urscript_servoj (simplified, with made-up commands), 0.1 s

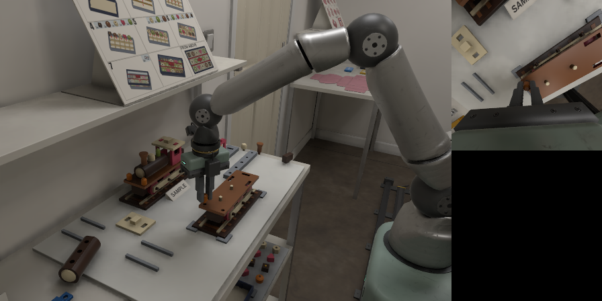R joints -20 29 -2 96 1 55 47, 546 171 103, 0 0 -100, -50 -87 0, 14. Torso joints 454. Base. Camera 165 837 591, 40 -81 -43, -89 -46 4
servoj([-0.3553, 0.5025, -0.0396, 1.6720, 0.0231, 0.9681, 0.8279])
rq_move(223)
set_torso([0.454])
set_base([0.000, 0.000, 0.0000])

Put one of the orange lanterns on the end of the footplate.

servoj([-0.3539, 0.5030, -0.0399, 1.6708, 0.0231, 0.9690, 0.8266])
rq_move(234)
